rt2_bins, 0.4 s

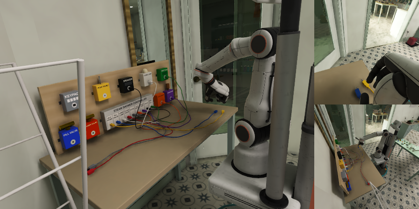R 381 -322 84, 35 -25 -90, -70 -71 -7, 16, tips 24 40 155, 24 93 157, 9 62 105, -14 58 93, -30 56 84. Base. Camera -161 821 485, 65 -70 -30, -75 -65 -10

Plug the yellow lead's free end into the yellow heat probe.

0 107 108 87 131 127 115 224 128 128 128 128 128 128 128 128 128 128 128 128 128 128 128 128 128 128
